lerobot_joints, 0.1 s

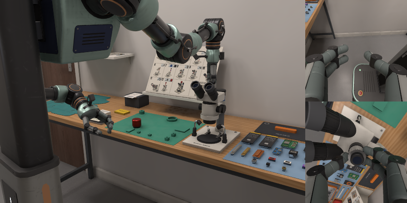R joints 55 -14 50 -8 -104 -28, 657 -105 268, 2 1 -100, 80 60 2, 24, tips 0 -21 145, 12 20 146, -12 19 147. L joints -35 16 115 77 -79 -7, 219 92 136, 0 -88 -47, -100 0 0, 30, tips 0 24 145, 12 -23 146, -12 -23 146. Torso joints 838. Base. Camera -379 -768 532, 68 68 -27, 70 -72 -3
{"right_j1.pos": 54.6, "right_j2.pos": -13.8, "right_j3.pos": 49.9, "right_j4.pos": -8.0, "right_j5.pos": -103.6, "right_j6.pos": -27.8, "right_grip.pos": 19, "right_thumb_x.pos": 0.0, "right_thumb_y.pos": -21.3, "right_thumb_z.pos": 145.0, "right_index_x.pos": 11.5, "right_index_y.pos": 20.4, "right_index_z.pos": 145.9, "right_middle_x.pos": -11.5, "right_middle_y.pos": 19.3, "right_middle_z.pos": 146.5, "left_j1.pos": -35.4, "left_j2.pos": 16.4, "left_j3.pos": 114.8, "left_j4.pos": 77.2, "left_j5.pos": -78.7, "left_j6.pos": -7.4, "left_grip.pos": 24, "left_thumb_x.pos": 0.0, "left_thumb_y.pos": 24.0, "left_thumb_z.pos": 145.2, "left_index_x.pos": 11.5, "left_index_y.pos": -22.9, "left_index_z.pos": 146.5, "left_middle_x.pos": -11.5, "left_middle_y.pos": -22.7, "left_middle_z.pos": 146.4, "t1.pos": 838.3, "forward.pos": 0.0, "left.pos": 0.0, "turn_left.pos": 0.0}

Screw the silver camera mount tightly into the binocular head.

{"right_j1.pos": 54.4, "right_j2.pos": -14.1, "right_j3.pos": 50.0, "right_j4.pos": -8.9, "right_j5.pos": -103.6, "right_j6.pos": -1.3, "right_grip.pos": 7, "right_thumb_x.pos": 0.0, "right_thumb_y.pos": -8.4, "right_thumb_z.pos": 140.3, "right_index_x.pos": 11.5, "right_index_y.pos": 10.8, "right_index_z.pos": 143.0, "right_middle_x.pos": -11.5, "right_middle_y.pos": 7.9, "right_middle_z.pos": 142.8, "left_j1.pos": -35.4, "left_j2.pos": 16.4, "left_j3.pos": 114.8, "left_j4.pos": 77.1, "left_j5.pos": -78.7, "left_j6.pos": -7.4, "left_grip.pos": 24, "left_thumb_x.pos": 0.0, "left_thumb_y.pos": 23.7, "left_thumb_z.pos": 145.1, "left_index_x.pos": 11.5, "left_index_y.pos": -22.6, "left_index_z.pos": 146.5, "left_middle_x.pos": -11.5, "left_middle_y.pos": -23.3, "left_middle_z.pos": 147.2, "t1.pos": 838.3, "forward.pos": 0.0, "left.pos": 0.1, "turn_left.pos": 0.0}
